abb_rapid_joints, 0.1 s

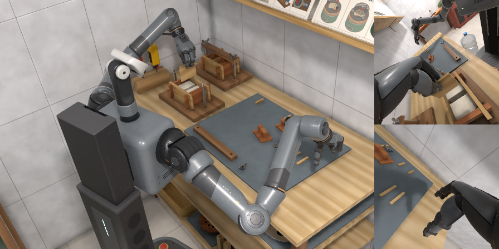R joints -9 57 30 119 56 -86 18, 465 -522 120, 0 0 -100, 98 -20 0, 90, tips 16 -8 123, 28 97 126, 6 101 125, -13 41 67. L joints 71 53 -32 66 113 -109 -69, 612 233 218, -1 -5 -100, 29 96 -5, 3, tips 17 -38 124, 24 -58 125, 6 -57 125, -13 -42 56. Torso joints 541. Base. Camera -652 -949 1163, 57 56 -60, 63 -77 -12
T_ROB_R: MoveAbsJ [-9.4,57.2,30.4,119.2,55.5,-85.6,17.5], vmax, fine, tool0;
T_ROB_R: g_MoveTo 90.4;
T_ROB_R: Set_thumb [16.3,-8.1,123.0];
T_ROB_R: Set_index [28.1,96.6,126.3];
T_ROB_R: Set_middle [5.6,101.0,124.7];
T_ROB_R: Set_ring [-13.1,40.5,66.8];
T_ROB_L: MoveAbsJ [71.4,52.6,-31.6,66.1,113.0,-108.6,-68.9], vmax, fine, tool0;
T_ROB_L: g_MoveTo 3.3;
T_ROB_L: Set_thumb [17.2,-37.9,123.7];
T_ROB_L: Set_index [24.5,-58.1,124.7];
T_ROB_L: Set_middle [5.6,-57.3,124.6];
T_ROB_L: Set_ring [-13.5,-42.0,56.5];
Set_torso [540.8];
Set_base [0.0,0.0,0.0];

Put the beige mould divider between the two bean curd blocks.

T_ROB_R: g_MoveTo 90.7;
T_ROB_R: Set_thumb [16.3,-8.0,123.0];
T_ROB_R: Set_index [28.5,101.4,124.9];
T_ROB_R: Set_middle [5.6,101.0,124.6];
T_ROB_R: Set_ring [-13.2,40.3,66.4];
T_ROB_L: MoveAbsJ [70.6,52.5,-31.7,64.7,112.1,-108.8,-71.0], vmax, fine, tool0;
T_ROB_L: g_MoveTo 0.0;
T_ROB_L: Set_thumb [18.8,-49.9,119.7];
T_ROB_L: Set_index [24.4,-52.4,123.0];
T_ROB_L: Set_middle [5.6,-51.6,122.2];
T_ROB_L: Set_ring [-13.3,-41.3,57.0];
